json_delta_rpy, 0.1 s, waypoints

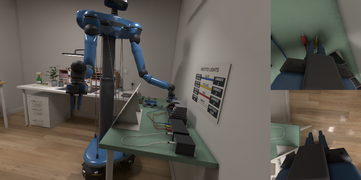R 592 -375 179, 31 -10 -95, -37 -93 -3, 22. L 449 506 23, 6 21 -98, 98 17 9, 16. Base. Camera 1275 -409 422, -85 48 -20, 48 87 8

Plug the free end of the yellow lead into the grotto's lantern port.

{"right": {"position": {"x": 0.0, "y": 0.1, "z": 0.2}, "rotation": {"roll": 0.0, "pitch": -0.1, "yaw": 0.8}}, "left": {"position": {"x": -0.5, "y": -0.7, "z": -6.3}, "rotation": {"roll": 0.1, "pitch": -0.5, "yaw": 0.8}, "grip": 0.00}, "base": {"forward": 0.6, "left": -0.5, "turn_left": 0.0}}
